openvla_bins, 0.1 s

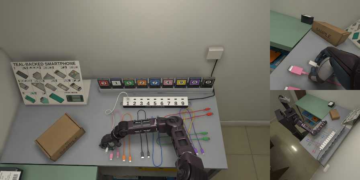R -159 342 1266, -2 83 56, -98 -14 17, 9, tips 15 24 90, 15 55 91, 6 37 62, -8 34 55, -18 33 50. Base. Camera 1240, -8 -52 -85

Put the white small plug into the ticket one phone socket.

128 128 128 128 128 128 11 128 130 128 128 126 128 128 128 128 128 128 128 128 128 128 128 128 128
